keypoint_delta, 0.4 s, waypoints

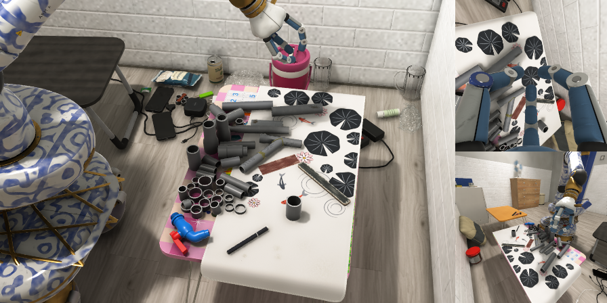R 119 722 1070, 59 81 1, 44 -30 -85, 24, tips 0 -20 146, 17 10 146, -18 11 146. Camera 1236, -4 70 71, 100 6 0

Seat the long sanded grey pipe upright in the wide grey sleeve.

R507515500494503510504497492t500492500i506504500m495503500
